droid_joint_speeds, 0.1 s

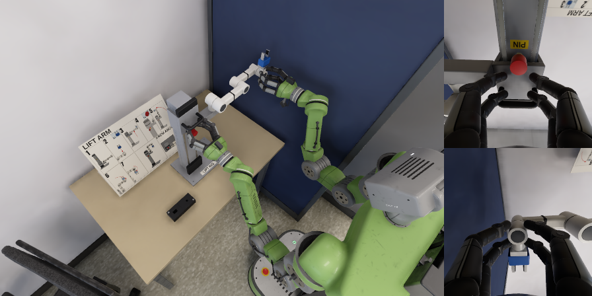R joints 6 20 44 99 38 -87 -66, 680 -201 1154, 99 11 0, -11 99 4, 20, tips 18 -19 147, 18 18 147, -18 18 147, -18 -18 147. L joints -9 3 40 103 145 50 89, 671 169 1110, 96 10 26, -11 99 0, 36, tips 18 26 147, 18 -26 146, -18 -25 147, -18 25 147. Torso joints 489. Base. Camera 165 486 1860, 41 -37 -83, -65 -76 2

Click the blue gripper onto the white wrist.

[0.00, 0.00, 0.00, 0.00, 0.00, 0.00, 0.00, 0.91, 0.000, 0.022, -0.006, 0.000, -0.014, 0.000, 0.000, 0.000, 0.000, 0.000, -0.017, 0.001, 0.00, 0.00, 0.00, 0.00, 0.00, 0.00, 0.00, 0.71, 0.000, 0.000, 0.000, 0.000, 0.000, 0.000, 0.000, 0.000, 0.000, 0.000, 0.010, -0.001, 0.000, 0.000, 0.000, 0.00]
